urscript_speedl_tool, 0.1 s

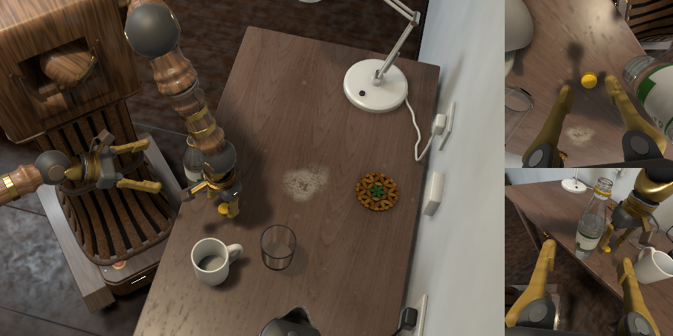R -229 1187 673, 86 44 27, 30 0 -95, 100. L -68 1282 630, 0 100 0, -70 0 72, 53. Camera 1332, 0 87 49, 100 0 0

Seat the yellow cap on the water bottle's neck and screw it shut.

speedl(in_tool([0.000, 0.000, 0.000, 0.00, 0.00, 0.00]), a=5) # right
rq_move(0) # right
speedl(in_tool([-0.002, 0.002, 0.051, 0.00, 0.00, 0.00]), a=5) # left
rq_move(121) # left
